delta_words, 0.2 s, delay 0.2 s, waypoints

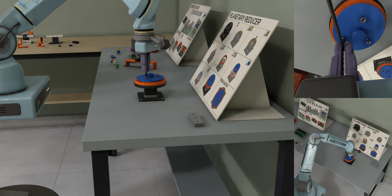R -10 243 1127, 0 100 0, 59 0 81, 3. Camera 349, -1 29 96, 100 2 0

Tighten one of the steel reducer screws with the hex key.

R right 1 up 5 near 1 ccw 31 close 3
